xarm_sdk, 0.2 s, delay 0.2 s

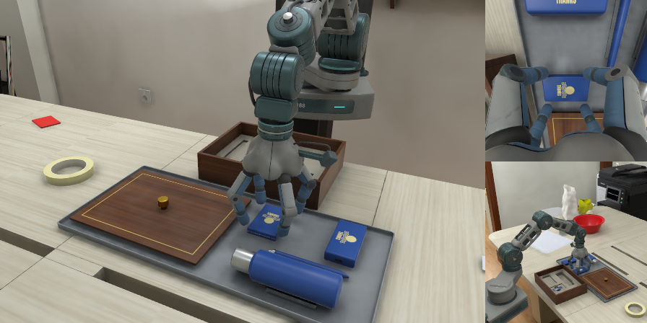R 648 -76 35, 0 0 -100, 42 -91 0, 87, tips 0 -54 157, 53 0 157, 0 53 158, -53 0 158. Base. Camera 1268 -64 465, -88 -9 -46, -11 99 1
arm.set_servo_cartesian([648.1, -76.1, 35.3, -180.0, 0.2, 25.0])
arm.set_gripper_position(463)
arm.move_thumb(0.0, -53.6, 157.3)
arm.move_index(52.7, 0.0, 157.4)
arm.move_middle(0.0, 52.7, 157.6)
arm.move_ring(-52.5, 0.0, 157.6)
base.move(0.0, 0.0, 0.0)

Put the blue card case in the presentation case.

arm.set_servo_cartesian([647.4, -76.2, 29.5, -180.0, 0.1, 25.0])
arm.set_gripper_position(458)
arm.move_thumb(0.0, -50.5, 157.3)
arm.move_index(52.7, 0.0, 157.8)
arm.move_middle(0.0, 52.3, 157.5)
arm.move_ring(-52.3, 0.0, 157.4)
